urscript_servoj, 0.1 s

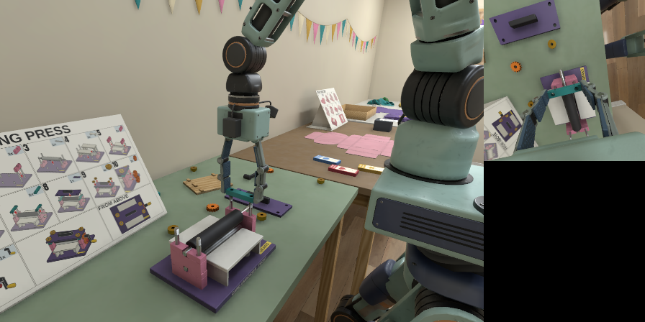R joints -60 23 -39 128 24 37 93, 361 161 939, -1 0 -100, -100 -1 1, 75. Torso joints 385. Base. Camera 43 638 1203, 53 -79 -33, -83 -56 3
servoj([-1.0472, 0.3982, -0.6778, 2.2292, 0.4273, 0.6454, 1.6223])
rq_move(116)
set_torso([0.385])
set_base([0.000, 0.000, 0.0000])

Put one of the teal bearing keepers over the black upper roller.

servoj([-1.0334, 0.4115, -0.6662, 2.2295, 0.4405, 0.6348, 1.6089])
rq_move(134)
